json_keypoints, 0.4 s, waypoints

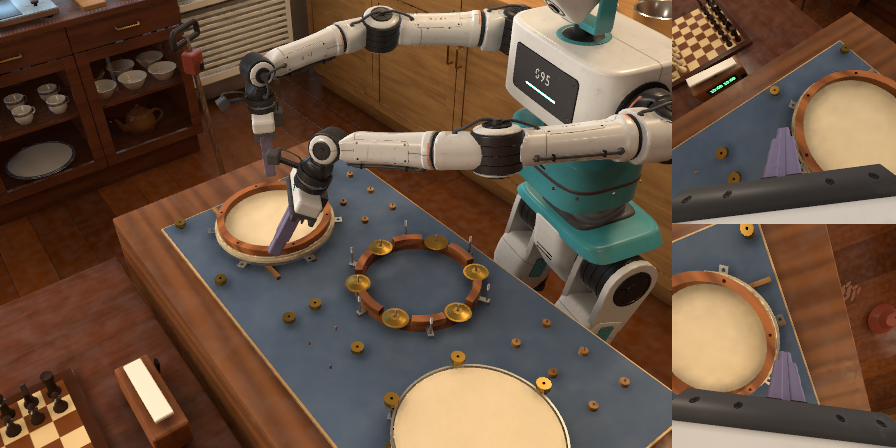R 639 -322 75, 0 0 -100, -22 -97 0, 0. L 706 -36 79, 46 -11 -88, -23 -97 0, 0. Base. Camera 903 985 953, -24 -75 -62, -94 34 -5
{"right": {"points": [639.1, -321.2, 195.0, 641.6, -311.8, 75.0, 637.1, -331.3, 75.0]}, "left": {"points": [651.2, -22.6, 185.4, 703.8, -45.5, 79.5, 708.3, -26.0, 79.4]}, "base": [0.0, 0.0, 0.000]}

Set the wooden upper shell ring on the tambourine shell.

{"right": {"points": [640.2, -314.4, 174.6, 642.8, -305.1, 54.5, 638.1, -324.5, 54.6]}, "left": {"points": [649.3, -33.9, 164.2, 701.7, -56.9, 58.2, 706.3, -37.1, 58.1]}, "base": [0.0, 0.1, 0.000]}
